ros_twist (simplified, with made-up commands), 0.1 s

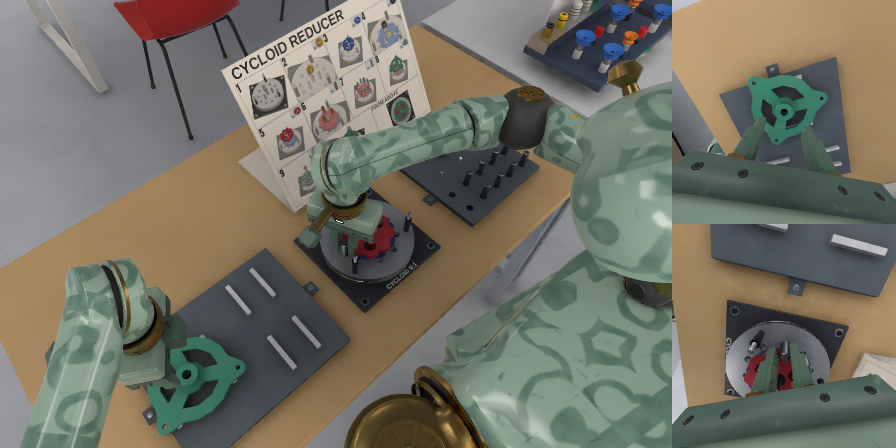R 431 107 64, -1 0 -100, 79 62 -1, 18. L 357 430 116, 1 0 -100, 96 -29 1, 50. Base. Camera 66 308 754, 50 -25 -83, -48 -88 -2

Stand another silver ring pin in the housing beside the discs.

right_twist: {linear: {x: 0.002, y: 0.001, z: 0.037}, angular: {x: 0.00, y: 0.00, z: 0.00}}
right_gripper: {position: 0.026}
left_twist: {linear: {x: 0.000, y: 0.000, z: 0.000}, angular: {x: 0.00, y: 0.00, z: 0.00}}
left_gripper: {position: 0.050}
cmd_vel: {linear: {x: 0.000, y: 0.000}, angular: {z: 0.00}}
